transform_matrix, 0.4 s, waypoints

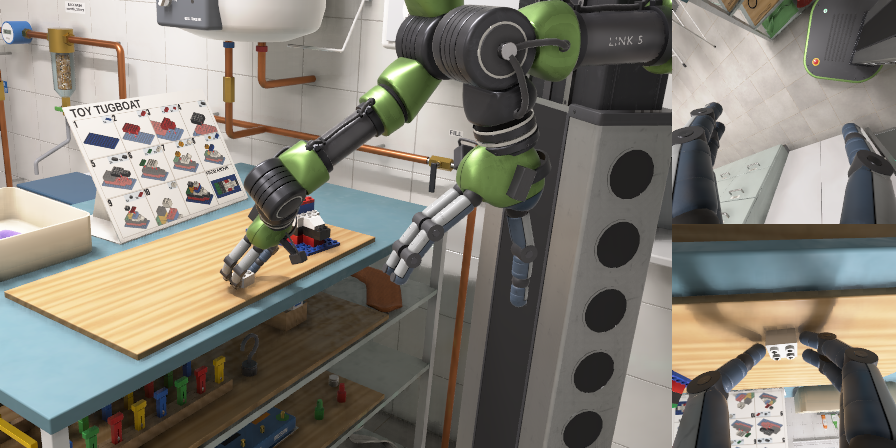R 285 -328 35, 35 -37 -86, 73 68 0, 38, tips 0 -29 146, 12 25 147, -12 28 147. L 148 222 247, 28 0 -96, -96 0 -28, 126, tips 0 75 145, 12 -74 147, -12 -74 147. Base. Camera 470 819 529, -28 -90 -32, -96 28 5
right matrix: -0.585 0.731 0.352 0.285 0.629 0.683 -0.372 -0.328 -0.512 0.003 -0.859 0.035; gripper: 0.038; thumb: 0.000 -0.029 0.146; index: 0.012 0.025 0.147; middle: -0.012 0.028 0.147
left matrix: -0.001 -0.960 0.279 0.148 -1.000 0.001 0.000 0.222 -0.001 -0.279 -0.960 0.247; gripper: 0.126; thumb: 0.000 0.075 0.145; index: 0.012 -0.074 0.147; middle: -0.012 -0.074 0.147
base: 0.000 0.000 0.000

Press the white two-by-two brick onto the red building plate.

right matrix: -0.586 0.730 0.352 0.286 0.628 0.683 -0.372 -0.328 -0.512 0.003 -0.859 0.034; gripper: 0.052; thumb: 0.000 -0.034 0.146; index: 0.012 0.039 0.147; middle: -0.012 0.033 0.147
left matrix: -0.001 -0.960 0.279 0.148 -1.000 0.001 0.001 0.222 -0.001 -0.279 -0.960 0.247
